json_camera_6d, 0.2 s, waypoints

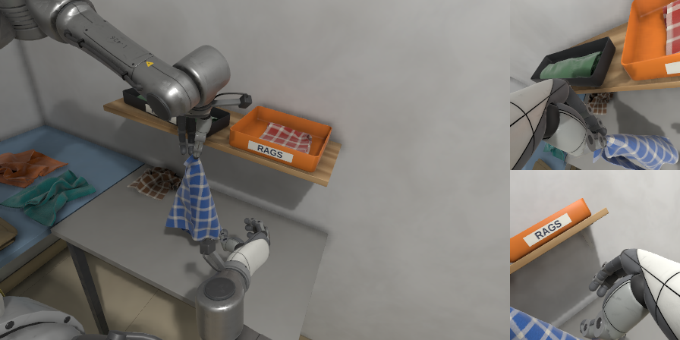R -42 139 676, -40 -21 89, 91 -21 36, 44, tips 14 21 134, 25 81 135, 7 81 135, -12 81 131. L -142 -46 682, -17 85 49, 30 52 -80, 0, tips 17 -40 135, 24 -53 135, 7 -55 136, -12 -52 131. Base. Camera 752, 13 -81 -57
{"right": {"position": [-0.042, 0.139, 0.676], "rotation": [-0.116, -0.955, -0.274, 0.907, -0.214, 0.362], "gripper": 0.044, "thumb": [0.014, 0.021, 0.134], "index": [0.025, 0.081, 0.135], "middle": [0.007, 0.081, 0.135], "ring": [-0.012, 0.081, 0.131]}, "left": {"position": [-0.142, -0.046, 0.682], "rotation": [0.938, -0.015, 0.347, 0.303, 0.522, -0.797], "gripper": 0.000, "thumb": [0.017, -0.040, 0.135], "index": [0.024, -0.053, 0.135], "middle": [0.007, -0.055, 0.136], "ring": [-0.012, -0.052, 0.131]}, "base": [0.000, 0.000, 0.000]}

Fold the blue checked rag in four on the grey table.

{"right": {"position": [-0.055, 0.142, 0.679], "rotation": [-0.052, -0.952, -0.303, 0.927, -0.159, 0.339], "gripper": 0.044, "thumb": [0.013, 0.021, 0.134], "index": [0.024, 0.081, 0.135], "middle": [0.007, 0.081, 0.135], "ring": [-0.012, 0.081, 0.131]}, "left": {"position": [-0.142, -0.060, 0.675], "rotation": [0.927, -0.033, 0.374, 0.336, 0.520, -0.786], "gripper": 0.001, "thumb": [0.020, -0.064, 0.125], "index": [0.021, -0.040, 0.130], "middle": [0.006, -0.048, 0.132], "ring": [-0.012, -0.052, 0.131]}, "base": [0.000, 0.000, 0.000]}
